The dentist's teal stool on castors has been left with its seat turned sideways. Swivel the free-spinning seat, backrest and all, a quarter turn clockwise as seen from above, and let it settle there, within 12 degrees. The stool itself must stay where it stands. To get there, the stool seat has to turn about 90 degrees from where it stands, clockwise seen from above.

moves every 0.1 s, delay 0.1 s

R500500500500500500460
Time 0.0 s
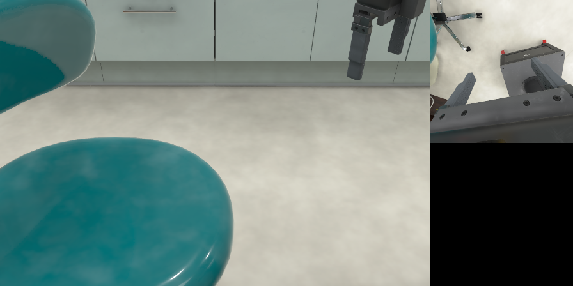C537 R559585410500600500571500570110e595434394

R495500499500499500460
R488501498500497501460
R478503495500494502500
R469505494499492502460
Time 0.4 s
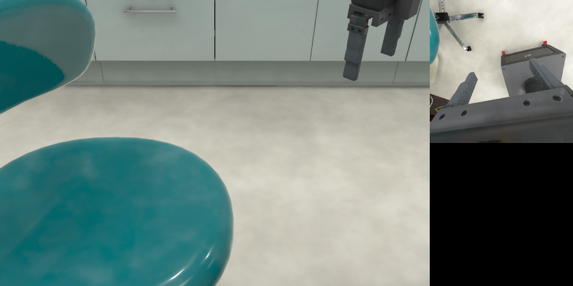C537 R554586409498600500568501573094e593435394

R460507492499489503460
R453508491499488503460
R449509489499487504460
R449510490499486504460
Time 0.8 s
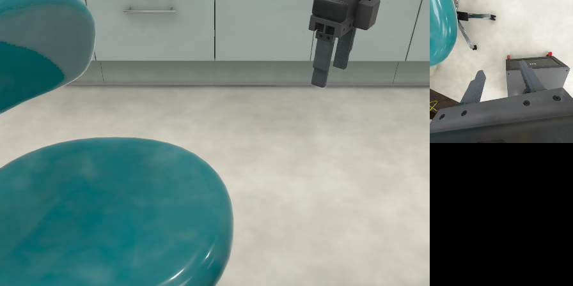C537 R533590404494600498553505585054e586443395

R449511490499486504460
R449512490499486504460
R450513489499487504460
R451515489499487504500
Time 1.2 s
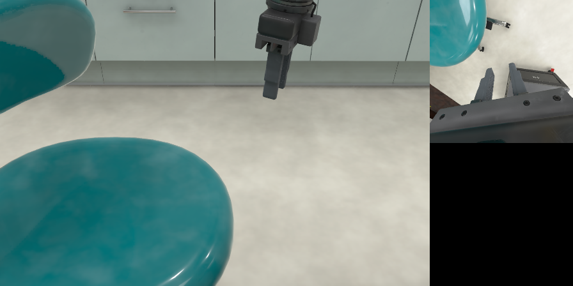C537 R514594401491599495537508593022e578454397

R451517490499486504500
R452519490499486504500
R454523491499486505500
R455526491499487505500
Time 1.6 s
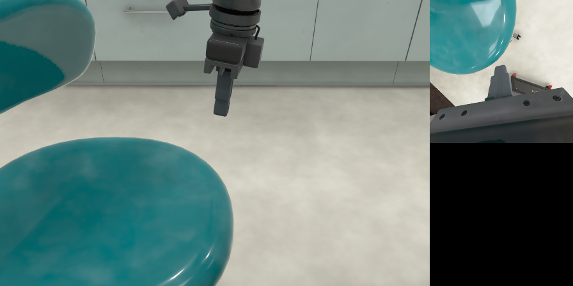C537 R494602396487599491517511598000e569470399

R462528493499488504500
R470528493499489503500
R480525496500492503500
R488519498500494503500
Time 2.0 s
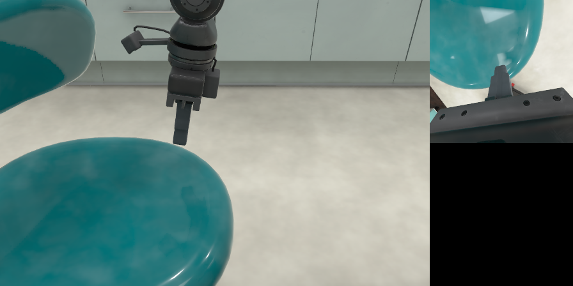C537 R481614394484598488501512599000e564487400

R494511498
hold
R499501500
R500500501500500500500
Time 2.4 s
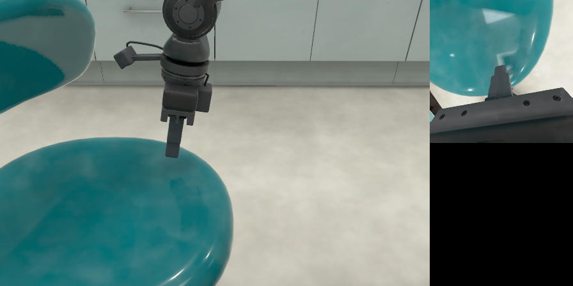C537 R480617393483598488498512599000e563490400

hold
R500499500
R500501500
R500503500
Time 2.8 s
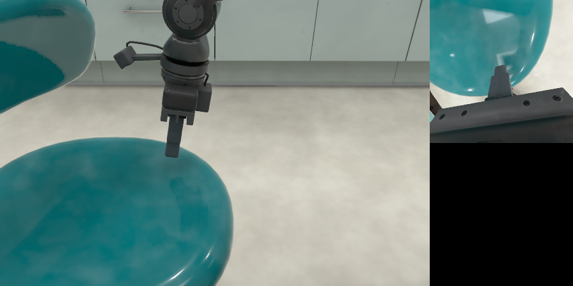C537 R480617393483598488498512599000e563491401

R500505500
R500505500
R500506500
R500506500
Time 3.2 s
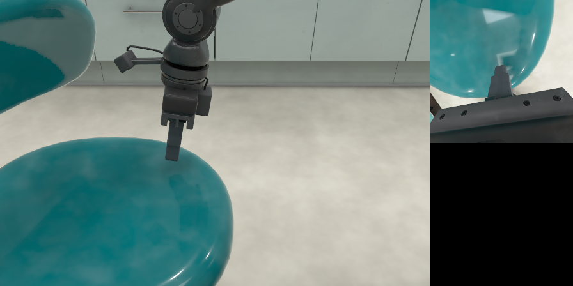C537 R480619393483598488498512599000e563492400

R500506500
R500506500
R500506500
R500505500
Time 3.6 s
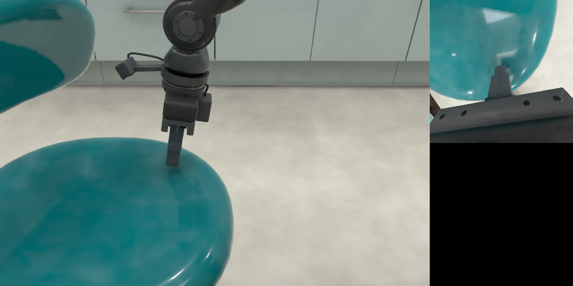C537 R480622393483598488498512599000e562495400

R500505500
R500506500
R500506499
R500506499
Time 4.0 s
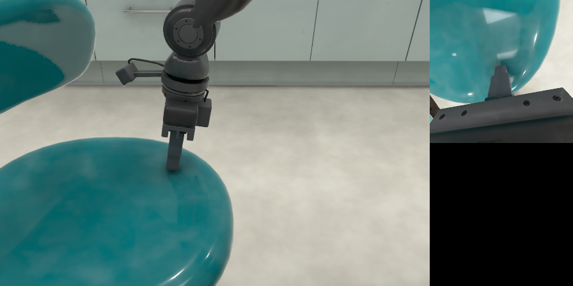C537 R480624393483598488498512599000e562496400

R500500500
hold
hold
hold
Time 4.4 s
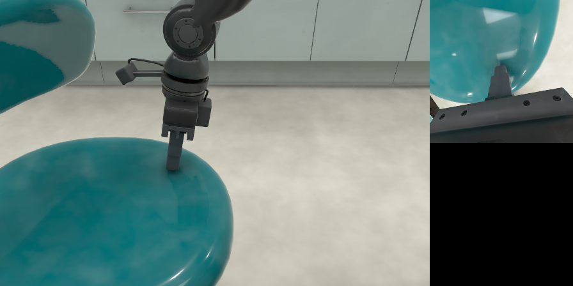C537 R480624393483598488498512599000e562496400

hold
hold
R500502499
R500504499
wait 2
R502505497500502500500
R504506494500505500500
